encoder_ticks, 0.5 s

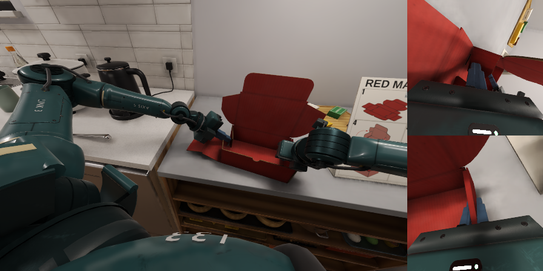R joints 102 25 -109 110 -121 66 -94, 511 -36 905, 58 10 -81, 17 -99 -1, 9. L joints 114 67 -130 118 -78 17 -104, 483 178 916, 49 -64 -59, 36 -47 81, 0. Torso joints 325. Base. Head 32 40. Camera 100 45 1263, 65 41 -64, 53 -85 0
3209,2330,813,3297,668,2804,975,9,3342,2806,567,3393,1158,2236,861,0,325,0,0,2048,2412,2504

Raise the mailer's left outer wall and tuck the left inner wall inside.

3202,2332,805,3303,643,2800,989,4,3308,2671,656,3346,1016,2360,1117,0,325,0,0,2048,2412,2504
